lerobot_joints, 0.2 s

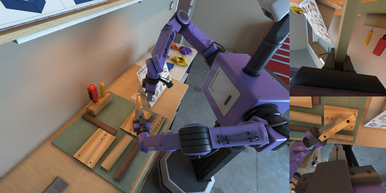R joints 126 27 59 107 -38 -84 106, 452 -76 294, 0 0 -100, -28 -96 1, 6. L joints 94 6 27 80 -116 75 -7, 502 -81 170, 10 -99 0, 99 10 1, 20. Torso joints 841. Base. Camera 577 497 874, -12 -71 -70, -99 8 9
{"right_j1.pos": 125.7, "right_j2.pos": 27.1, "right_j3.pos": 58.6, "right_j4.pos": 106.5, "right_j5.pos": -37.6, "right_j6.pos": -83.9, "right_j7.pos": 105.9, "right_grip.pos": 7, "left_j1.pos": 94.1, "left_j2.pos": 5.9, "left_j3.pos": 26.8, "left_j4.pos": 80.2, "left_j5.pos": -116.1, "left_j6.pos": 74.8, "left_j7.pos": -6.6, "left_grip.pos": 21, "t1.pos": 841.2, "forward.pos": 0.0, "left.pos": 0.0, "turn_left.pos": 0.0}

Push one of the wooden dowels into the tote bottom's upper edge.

{"right_j1.pos": 124.9, "right_j2.pos": 21.9, "right_j3.pos": 60.7, "right_j4.pos": 94.7, "right_j5.pos": -31.5, "right_j6.pos": -89.7, "right_j7.pos": 102.7, "right_grip.pos": 0, "left_j1.pos": 93.7, "left_j2.pos": 5.8, "left_j3.pos": 26.8, "left_j4.pos": 79.9, "left_j5.pos": -116.1, "left_j6.pos": 74.8, "left_j7.pos": -6.5, "left_grip.pos": 1, "t1.pos": 840.7, "forward.pos": 0.0, "left.pos": 0.0, "turn_left.pos": 0.0}
